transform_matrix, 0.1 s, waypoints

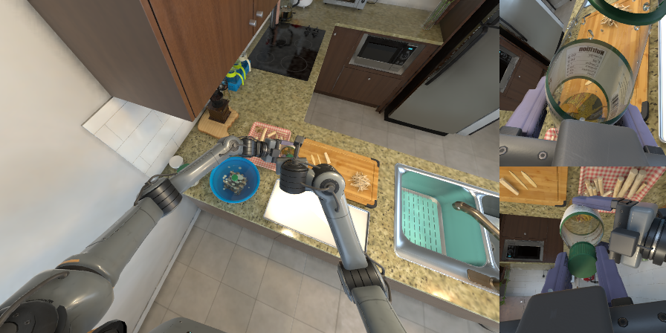R 567 -46 1253, 70 1 -71, -15 98 -14, 31. L 662 -47 1152, 39 -83 -41, -72 0 -69, 70. Base. Head 15 63. Camera 221 16 1813, 44 12 -89, 26 -97 0
right matrix: -0.697 -0.154 0.701 0.567 -0.207 0.978 0.009 -0.046 -0.687 -0.139 -0.714 1.253; gripper: 0.031
left matrix: -0.576 -0.721 0.386 0.662 -0.560 0.003 -0.828 -0.047 0.596 -0.693 -0.405 1.152; gripper: 0.070
base: 0.000 0.000 0.000
head: 0.261 1.099

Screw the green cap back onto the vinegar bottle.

right matrix: -0.701 -0.153 0.696 0.567 -0.206 0.978 0.007 -0.045 -0.682 -0.139 -0.718 1.253; gripper: 0.000
left matrix: -0.587 -0.706 0.396 0.662 -0.559 -0.001 -0.829 -0.046 0.586 -0.708 -0.394 1.153; gripper: 0.067
head: 0.253 1.098
